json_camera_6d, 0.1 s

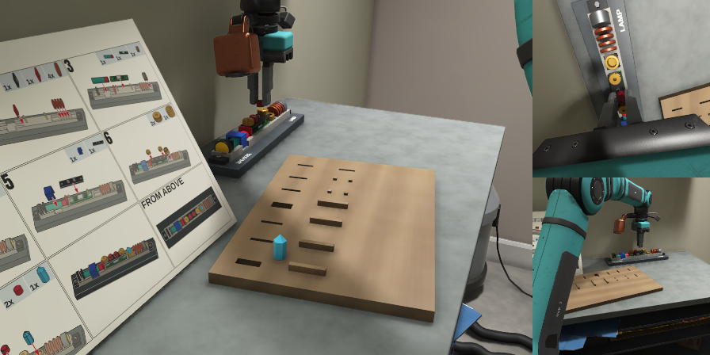R -11 -149 1007, 0 92 40, 92 15 -35, 14. Camera 358, 1 -92 -40
{"arm": {"position": [-0.011, -0.149, 1.007], "rotation": [0.381, -0.370, 0.848, 0.925, 0.153, -0.349], "gripper": 0.014}}

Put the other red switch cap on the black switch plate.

{"arm": {"position": [-0.016, -0.139, 1.016], "rotation": [0.380, -0.371, 0.847, 0.925, 0.157, -0.346], "gripper": 0.008}}
